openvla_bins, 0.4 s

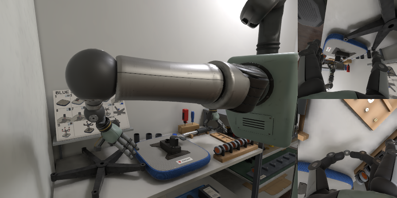R 497 242 1249, 4 99 14, 89 3 -45, 12, tips 0 -16 129, 23 94 136, 0 13 131, -23 94 136. L -126 225 741, 34 75 57, -80 -8 60, 126, tips 0 76 145, 23 -74 147, 0 -74 147, -23 -74 147. Base. Camera 568, -2 -99 -17

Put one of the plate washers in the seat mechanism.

49 110 101 127 81 121 0 128 128 128 128 128 128 128 128 128 128 128 128 128 128 128 128 128 128 255 128 128 128 128 128 128 128 128 128 128 128 128 128 128 128
